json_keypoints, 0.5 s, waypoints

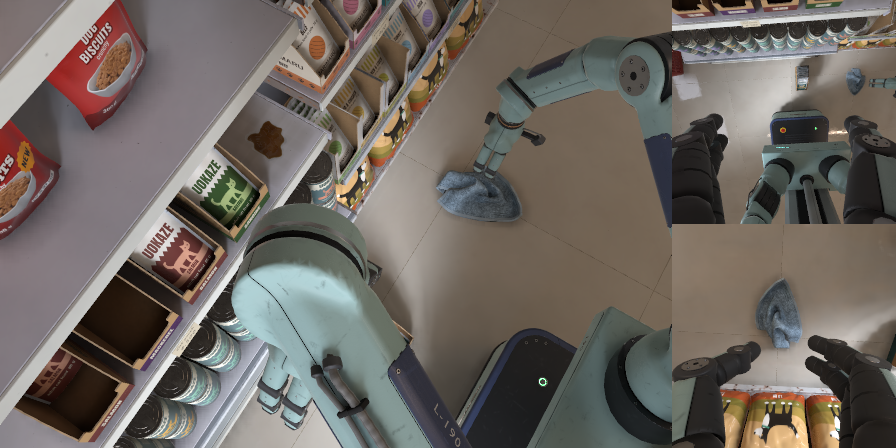R 511 -547 294, -1 1 -100, 0 100 1, 60, tips 0 -42 177, 15 40 178, -15 40 178. L 522 106 968, 0 0 -100, 0 -100 0, 152, tips 0 92 177, 15 -91 178, -15 -91 178. Camera 427 171 1660, 22 -25 -94, -84 -54 -5
{"right": {"points": [512.0, -547.9, 414.0, 511.1, -587.5, 293.8, 511.3, -507.1, 294.2], "thumb": [0.0, -42.4, 176.7], "index": [15.2, 40.5, 177.8], "middle": [-15.2, 40.5, 177.8]}, "left": {"points": [521.5, 105.7, 1087.7, 521.5, 19.5, 967.7, 521.6, 191.8, 967.6], "thumb": [0.0, 92.1, 176.6], "index": [15.2, -90.6, 178.0], "middle": [-15.2, -90.6, 178.0]}}

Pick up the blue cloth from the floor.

{"right": {"points": [508.2, -554.1, 338.0, 508.2, -593.9, 217.9, 508.3, -514.0, 218.0], "thumb": [0.0, -41.7, 177.2], "index": [15.2, 40.7, 177.6], "middle": [-15.2, 40.7, 177.6]}, "left": {"points": [521.4, 105.8, 1087.9, 521.4, 19.6, 967.9, 521.5, 191.9, 967.9]}}
